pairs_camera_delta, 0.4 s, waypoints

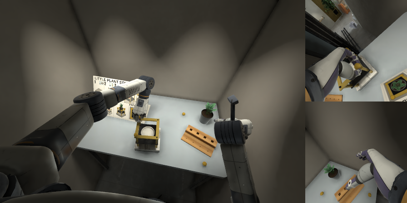R 351 92 570, 6 3 100, 99 8 -7, 96, tips 15 -12 123, 21 106 124, 4 106 125, -13 107 122, -28 104 102. L -82 96 772, 1 67 75, 33 -70 63, 17, tips 15 -31 124, 23 -63 125, 7 -63 125, -10 -43 56, -22 -42 51. Base. Camera 1648, 0 -66 -75

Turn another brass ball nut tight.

R: position x=+0 y=+0 z=+0 rotation rx=+0.2 ry=-0.1 rz=-0.1 thumb thumb_x=+0 thumb_y=+0 thumb_z=+0 index index_x=+0 index_y=+0 index_z=+0 ring ring_x=+0 ring_y=+0 ring_z=+0 | L: position x=-1 y=-1 z=-1 rotation rx=+0.3 ry=-7.6 rz=-8.1 grip=-1 thumb thumb_x=+0 thumb_y=+1 thumb_z=+0 index index_x=+0 index_y=-1 index_z=+0 middle middle_x=+0 middle_y=-1 middle_z=+0 ring ring_x=+0 ring_y=+0 ring_z=+0 little little_x=+0 little_y=+1 little_z=+1 | base forward=+0 left=+0 turn_left=+0.0
